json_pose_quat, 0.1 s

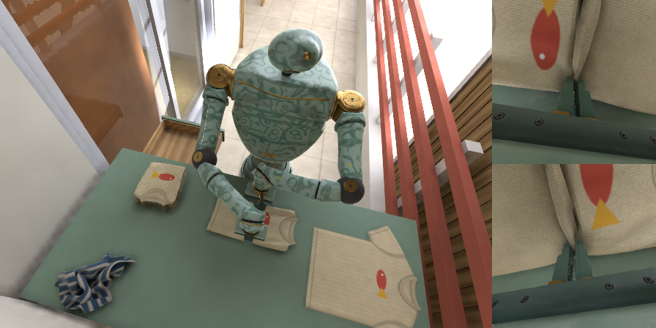R 520 7 818, -9 0 -100, 0 100 0, 6. L 383 6 817, 11 0 -99, -1 -100 0, 5. Base. Camera 878 32 1811, -57 -10 -82, -25 97 5
{"right": {"position": [0.520, 0.007, 0.818], "rotation": [0.043, -0.001, -0.999, -0.001], "gripper": 0.006}, "left": {"position": [0.383, 0.006, 0.817], "rotation": [0.001, -0.999, 0.004, -0.054], "gripper": 0.005}, "base": [0.000, 0.000, 0.000]}

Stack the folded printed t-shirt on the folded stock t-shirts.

{"right": {"position": [0.520, 0.006, 0.815], "rotation": [0.044, -0.005, -0.999, -0.001], "gripper": 0.003}, "left": {"position": [0.384, 0.006, 0.813], "rotation": [0.002, -0.999, 0.003, -0.053], "gripper": 0.003}}
